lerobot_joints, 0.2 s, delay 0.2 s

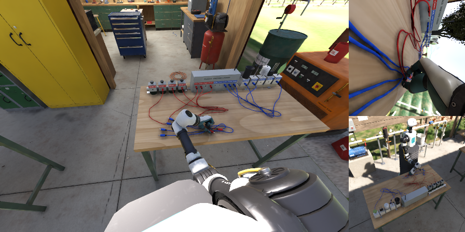R joints 14 2 82 -55 -98 29, 381 -396 17, -57 -44 -70, 60 -80 1, 0, tips 15 37 124, 17 60 127, 7 44 70, -10 41 62, -21 39 56. Torso joints 395. Base. Head -22 48. Camera 69 -33 635, 61 -25 -75, -37 -93 0
{"j1.pos": 14.4, "j2.pos": 2.4, "j3.pos": 81.9, "j4.pos": -54.5, "j5.pos": -98.0, "j6.pos": 29.3, "grip.pos": 0, "thumb_x.pos": 14.5, "thumb_y.pos": 37.3, "thumb_z.pos": 124.3, "index_x.pos": 17.5, "index_y.pos": 60.2, "index_z.pos": 127.0, "middle_x.pos": 6.7, "middle_y.pos": 43.9, "middle_z.pos": 70.0, "ring_x.pos": -9.7, "ring_y.pos": 40.6, "ring_z.pos": 62.1, "little_x.pos": -20.6, "little_y.pos": 39.3, "little_z.pos": 56.3, "t1.pos": 395.0, "forward.pos": 0.0, "left.pos": 0.0, "turn_left.pos": 0.0, "pan.pos": -21.9, "tilt.pos": 48.0}

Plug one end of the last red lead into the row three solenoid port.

{"j1.pos": 14.5, "j2.pos": 2.4, "j3.pos": 82.7, "j4.pos": -54.3, "j5.pos": -98.7, "j6.pos": 28.3, "grip.pos": 0, "thumb_x.pos": 16.7, "thumb_y.pos": 54.2, "thumb_z.pos": 118.5, "index_x.pos": 19.3, "index_y.pos": 38.6, "index_z.pos": 119.1, "middle_x.pos": 6.7, "middle_y.pos": 43.9, "middle_z.pos": 65.6, "ring_x.pos": -9.7, "ring_y.pos": 41.1, "ring_z.pos": 57.9, "little_x.pos": -20.6, "little_y.pos": 39.5, "little_z.pos": 54.0, "t1.pos": 394.8, "forward.pos": 0.0, "left.pos": 0.0, "turn_left.pos": 0.0, "pan.pos": -21.9, "tilt.pos": 48.0}
